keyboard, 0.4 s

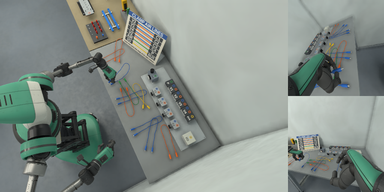R -215 1104 146, -12 70 70, 91 -20 36, 15, tips 17 26 106, 17 68 107, 6 44 75, -10 40 66, -21 39 59. L -257 1306 637, -6 99 -11, -83 1 55, 0, tips 19 -35 107, 19 -56 108, 7 -45 63, -10 -42 56, -22 -42 51. Base. Camera 1425, 0 93 37, 100 0 0

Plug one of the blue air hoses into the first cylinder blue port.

L> x1 B 19 2 0.6
